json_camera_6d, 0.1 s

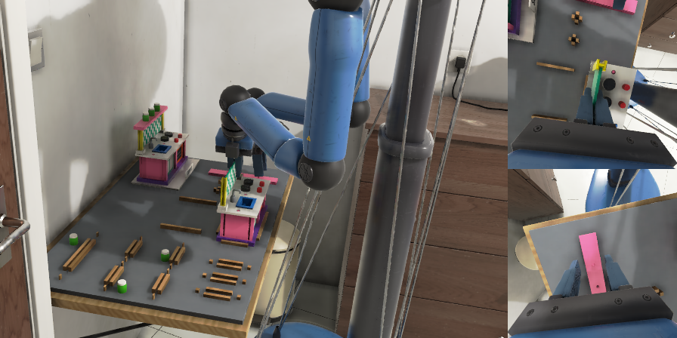R 21 2 1816, 9 95 31, -20 32 -93, 46. L -50 5 1551, -2 77 63, 98 14 -14, 7. Base. Camera 1536, 7 -91 -40
{"right": {"position": [0.021, 0.002, 1.816], "rotation": [0.976, -0.018, -0.217, -0.200, 0.321, -0.926], "gripper": 0.046}, "left": {"position": [-0.050, 0.005, 1.551], "rotation": [0.192, -0.617, 0.763, 0.981, 0.135, -0.137], "gripper": 0.007}, "base": [0.000, 0.000, 0.000]}

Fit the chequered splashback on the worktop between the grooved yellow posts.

{"right": {"position": [0.021, 0.002, 1.816], "rotation": [0.976, -0.018, -0.217, -0.200, 0.321, -0.926], "gripper": 0.046}, "left": {"position": [-0.051, 0.009, 1.553], "rotation": [0.192, -0.619, 0.761, 0.981, 0.140, -0.134], "gripper": 0.018}, "base": [0.000, 0.000, 0.000]}
